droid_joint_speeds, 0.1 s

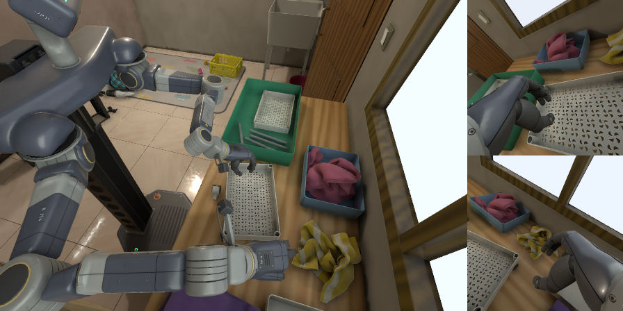R joints 62 90 -81 69 106 -57 0, 615 -332 227, 4 34 -94, 99 14 9, 52, tips 15 13 124, 24 80 125, 7 80 125, -10 40 66, -21 39 60. L joints -3 81 -86 81 35 -106 110, 537 -39 145, 19 -1 -98, -83 -54 -15, 24, tips 15 -27 124, 24 -66 126, 7 -67 125, -10 -40 66, -21 -39 59. Torso joints 573. Base. Camera 547 -509 788, -7 64 -76, 99 12 1

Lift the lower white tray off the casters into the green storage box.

[0.00, 0.03, 0.02, -0.01, 0.02, -0.03, 0.01, 0.46, 0.000, 0.000, 0.000, 0.000, 0.000, 0.000, 0.000, 0.000, 0.000, 0.000, 0.000, 0.000, 0.000, 0.000, 0.000, -0.48, 0.07, -0.26, 0.03, -0.26, 0.17, 0.27, 0.75, 0.000, 0.000, 0.000, 0.000, 0.000, 0.000, 0.000, 0.000, 0.000, 0.000, 0.000, 0.000, 0.000, 0.000, 0.000, -0.018, 0.000, 0.000, 0.00]
